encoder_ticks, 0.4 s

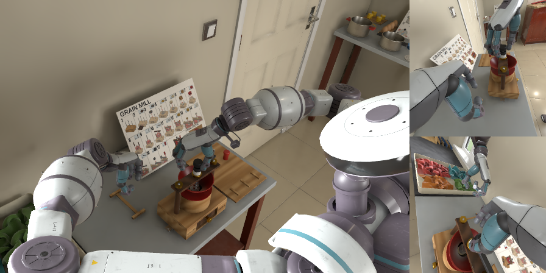R joints 93 52 -76 127 60 -64 34, 601 -61 1033, 2 1 -100, 74 67 2, 50, tips 22 20 153, 34 90 155, 9 90 155. L joints 116 51 -108 98 124 -46 -26, 677 130 1004, -27 -14 -95, -47 88 0, 14, tips 24 -34 133, 26 -83 135, 9 -54 93. Torso joints 496. Base. Camera -22 675 1992, 47 -59 -65, -72 -69 11
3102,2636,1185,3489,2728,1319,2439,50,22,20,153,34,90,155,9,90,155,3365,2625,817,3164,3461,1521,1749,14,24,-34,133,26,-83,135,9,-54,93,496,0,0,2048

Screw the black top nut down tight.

3105,2610,1189,3435,2741,1328,2407,41,21,29,153,34,90,155,9,90,155,3365,2622,817,3162,3460,1521,1751,14,24,-34,133,25,-83,135,9,-54,93,496,0,0,2048
